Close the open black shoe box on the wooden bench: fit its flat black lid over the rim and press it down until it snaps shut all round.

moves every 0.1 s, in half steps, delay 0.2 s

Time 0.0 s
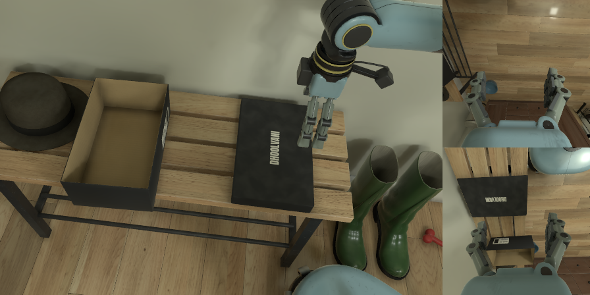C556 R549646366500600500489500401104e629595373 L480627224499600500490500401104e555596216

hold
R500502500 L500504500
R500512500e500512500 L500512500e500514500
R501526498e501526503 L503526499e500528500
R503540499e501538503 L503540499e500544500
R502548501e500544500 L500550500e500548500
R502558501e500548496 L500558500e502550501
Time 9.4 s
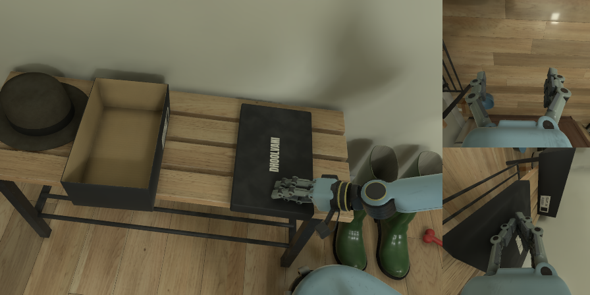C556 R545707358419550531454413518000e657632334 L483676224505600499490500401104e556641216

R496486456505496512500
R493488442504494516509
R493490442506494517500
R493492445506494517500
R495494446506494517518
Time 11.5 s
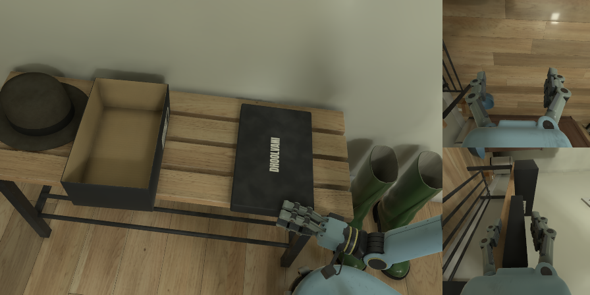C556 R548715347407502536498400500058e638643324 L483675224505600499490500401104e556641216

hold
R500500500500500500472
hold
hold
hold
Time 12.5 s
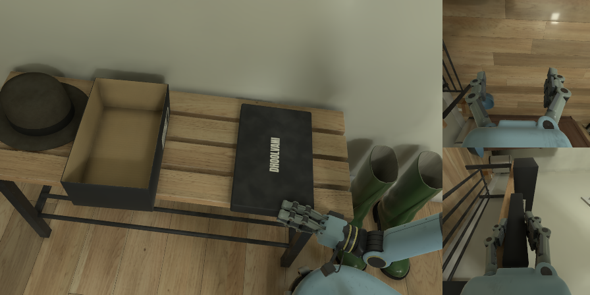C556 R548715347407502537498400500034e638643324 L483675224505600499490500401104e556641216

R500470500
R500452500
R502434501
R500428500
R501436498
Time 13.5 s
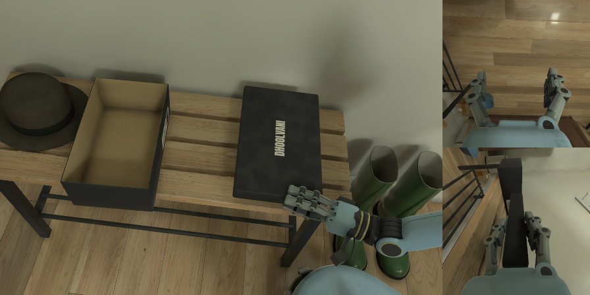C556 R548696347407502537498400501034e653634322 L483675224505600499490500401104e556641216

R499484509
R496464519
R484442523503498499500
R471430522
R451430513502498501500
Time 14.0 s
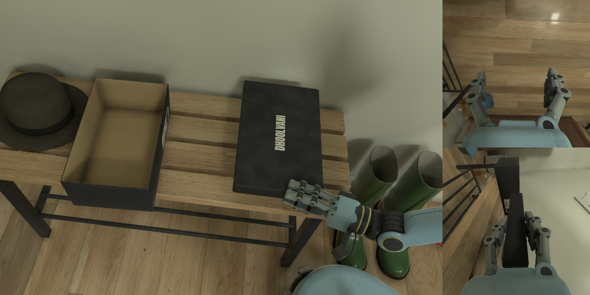C556 R547690350407502536498400500034e657632323 L483675224505600499490500401104e556641216

R436440502502498501500
R421458492503498502500
R413474490503498502500
R406488491
R404496489502496501500
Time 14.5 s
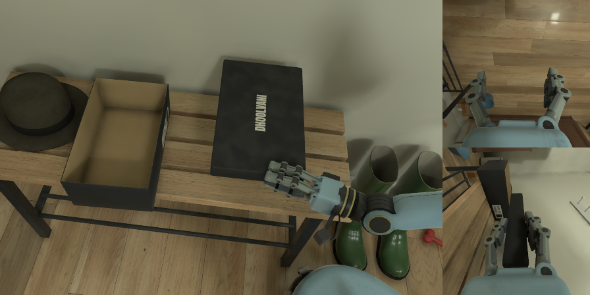C556 R530677351406501535499400499034e652635323 L483675224505600499490500401104e556641216

R402500488
R402500488
R402500488500498500500
R402502488502496501500
R401502490
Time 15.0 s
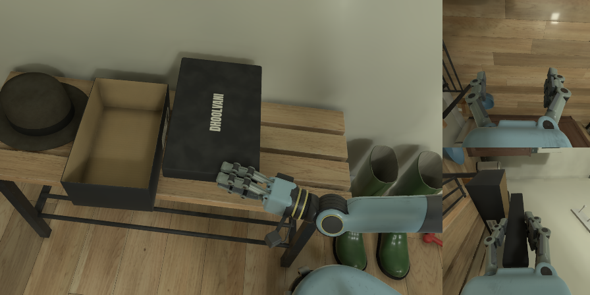C556 R505676348406500533500400498034e632644321 L483675224505600499490500401104e556641216

R401502490
R404502489501498498500
R404502489
R403502491503498499500
R401500490
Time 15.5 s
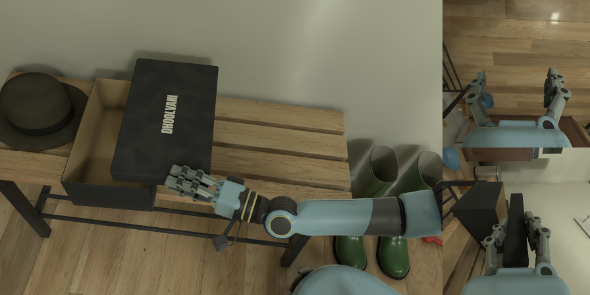C556 R480677346405499531500400497034e609649322 L483675224505600499490500401104e556641216

R403502491500498500500
R407502492500498500500
R428502492
R454500496
R480500498
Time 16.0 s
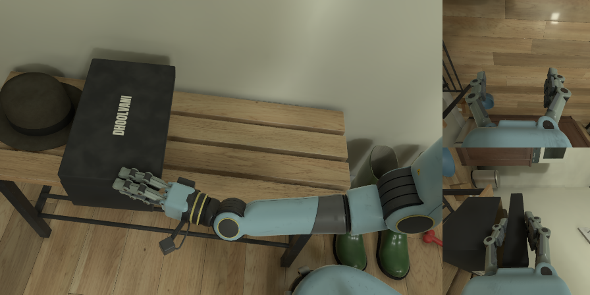C556 R456677344405498530501400496034e584647324 L483676224505600499490500401104e556641216

hold
hold
hold
R500500500
R500502500
R504512500501500503500
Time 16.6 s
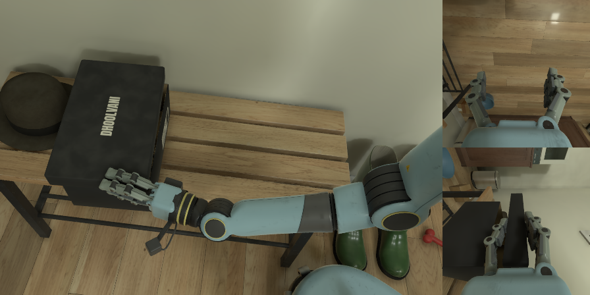C556 R453677344405498530500400496034e581646324 L483675224505600499490500401104e556641216

R509524501501502503500
R510530499501502505500
R507528500501504505500
R504526500
R503522499
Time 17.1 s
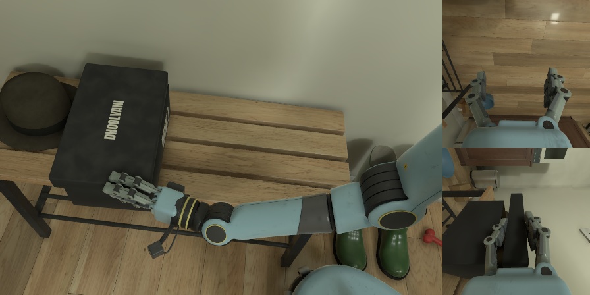C556 R455682344405495531503400495034e578645325 L483675224505600499490500401104e556641216

R500516500
R497512501
R493508500
R488502500503500499500
R490500501501500498500
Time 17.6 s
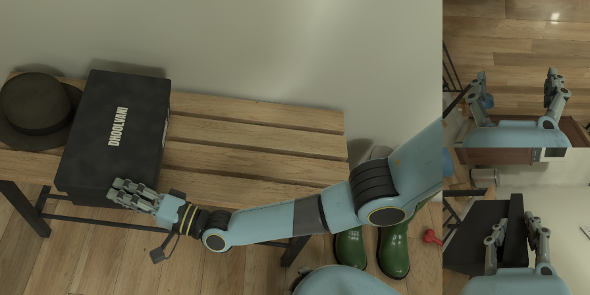C556 R455687344405495532504400495034e574643326 L483675224505600499490500401104e556641216

R495502501500500496500
R497508501501500494500
R501512498502500492500
R501516498504500493500
R503520499505500496500
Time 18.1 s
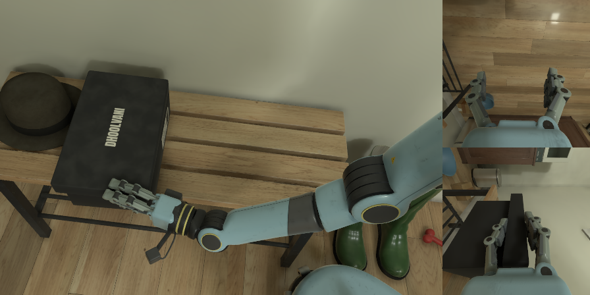C556 R453688344405498532501400494034e572643326 L483675224505600499490500401104e556641216

R502522501505500499500
R503522499505500499500
hold
R501504498498500499500
hold
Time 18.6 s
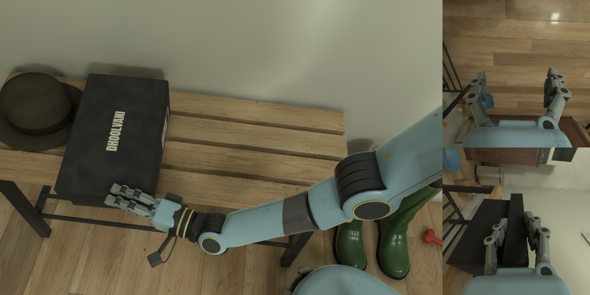C556 R453693344405499532498401489034e566640327 L483675224505600499490500401104e556641216

hold
hold
hold
R500500500498500499532
hold
hold
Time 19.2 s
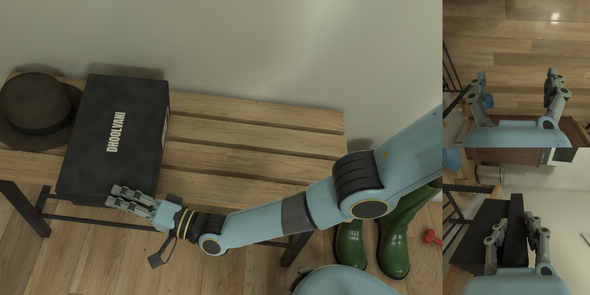C556 R453693344405499532497401489034e567640327 L483675224505600499490500401104e556641216

hold
R500500500
hold
R499502490499498502500
R498504471495494501500
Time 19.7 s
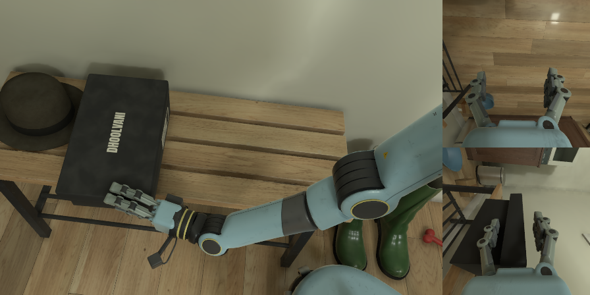C556 R453693344405499532497401489066e567640327 L483675224505600499490500401104e556641216

R496496463492488502500
R496476475490486501500
R495458492487484502500
R495444504487482502500
R497452512490486501500
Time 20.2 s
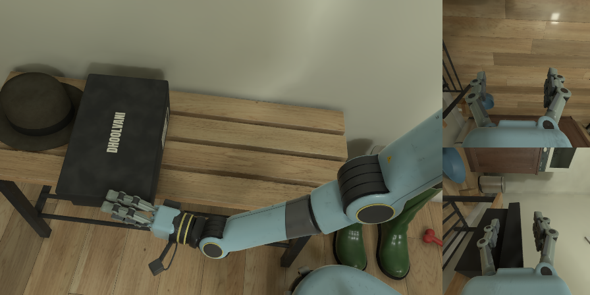C556 R452690338403500523499400496066e573643325 L483675224505600499490500401104e556641216

R500474519
R501492522499498502500
R503500523
R503498523
R501500522
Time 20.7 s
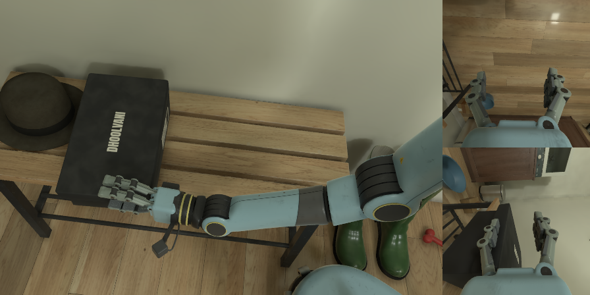C556 R452684342401500517500400501066e579645329 L483676224505600499490500401104e556641216

R501500522
R501498522
R502490513
R502474497
R497456493501500498496
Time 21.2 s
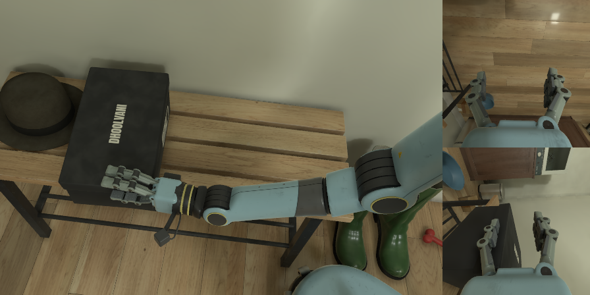C556 R452683347401500517500400501066e579646332 L483675224505600499490500401104e556641216

R489440507502498497500
R474438536502496492481
R459450562504494486500
R449466579503494479473
R452482588503496472500
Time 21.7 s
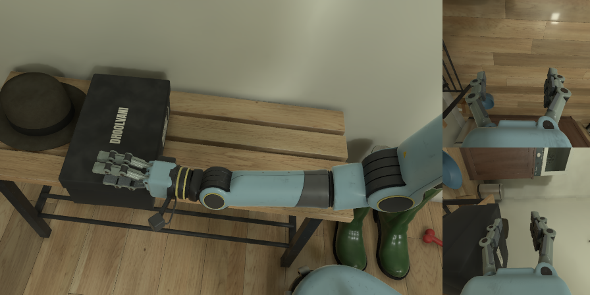C556 R447671353401506514494400499047e581646336 L483675224505600499490500401104e556641216

R465496586500498465474
R480506581495500462500
R495514571493504461487
R505520561493506461500
R516524551491508460492
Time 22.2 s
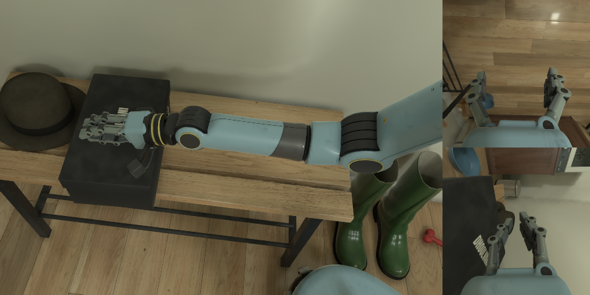C556 R440670374407535512465406501008e571640351 L483675224505600499490500401104e556641216

R525524545490508462500
R532526540490510462500
R538526539490512462500
R536524529492510467500
R532518521493508473500
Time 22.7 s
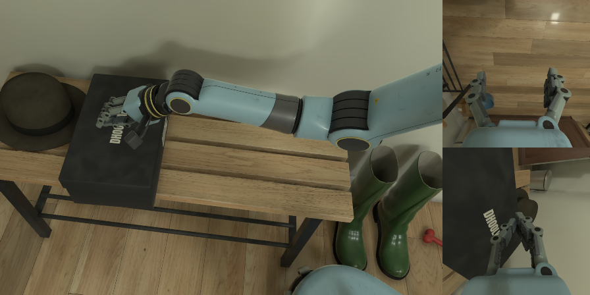C556 R446676385425565515436424512000e567636359 L483675224505600499490500401104e556641216

R521510512496506484500
R510504506498504492500
hold
hold
hold
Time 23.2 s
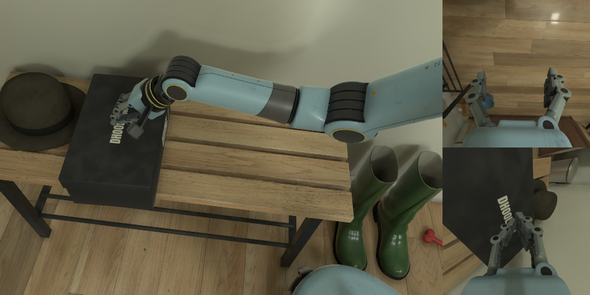C556 R451679388435575515427434518000e566635361 L483675224505600499490500401104e556641216

R500508500
R499524502
R501538503
R501538503
R501530503
R499520502
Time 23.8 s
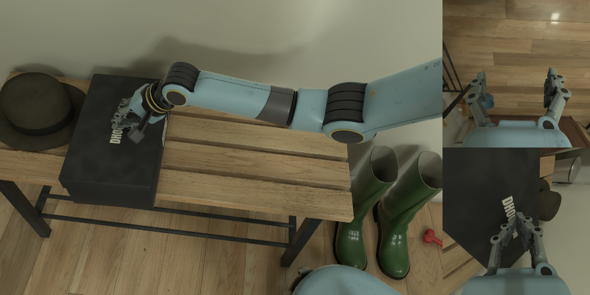C556 R451686389435575515427434518000e565635360 L483675224505600499490500401104e556641216

R502522501
R502522501
hold
R502522501
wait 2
R499496502
R500488500499500497510
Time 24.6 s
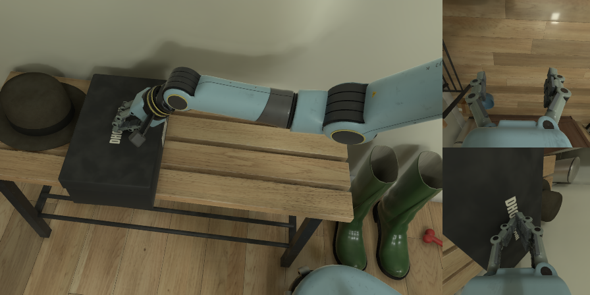C556 R451686389434574516428432518000e565634360 L483675224505600499490500401104e556641216

R501466494501500498507
R503444483500500500522
R504440465
R505452452500500500534
R509458442
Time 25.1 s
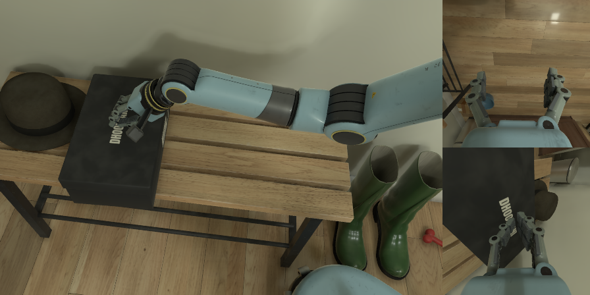C556 R451677386435575515428433518014e567636359 L483675224505600499490500401104e556641216

R508456440500500500529
R509460438
R507460437500498500529
R509460438
R507460441500500500516
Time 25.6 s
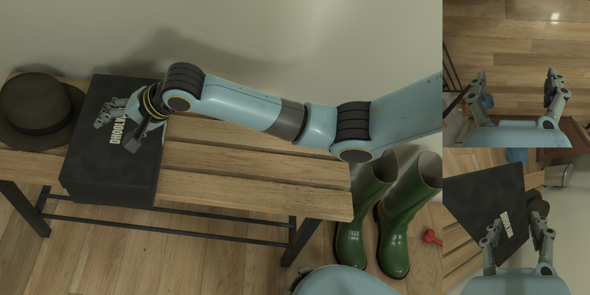C556 R453667370435575515428433518064e568639350 L483675224505600499490500401104e556641216

R506470455
R504480470
hold
R500498496
hold
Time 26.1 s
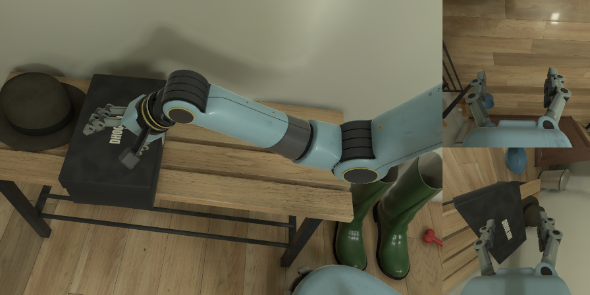C556 R454660360435575515428433518080e568640343 L483675224505600499490500401104e556641216

R500498500
hold
hold
hold
R500498500
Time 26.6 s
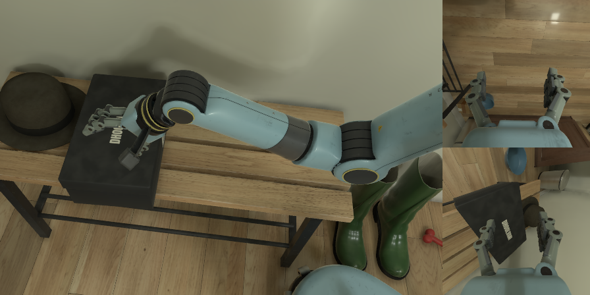C556 R454660360435575515428433518080e568640343 L483675224505600499490500401104e556641216

hold
hold
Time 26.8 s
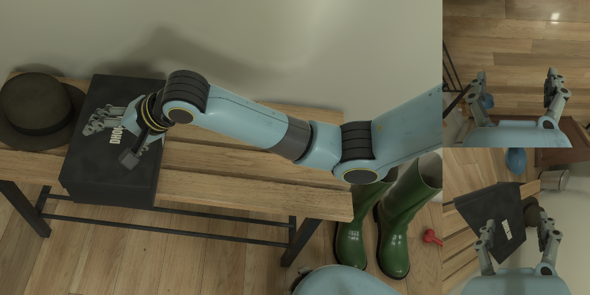C556 R454660360435575515428433518080e568640343 L483675224505600499490500401104e556641216

hold
hold
hold
hold
hold
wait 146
done
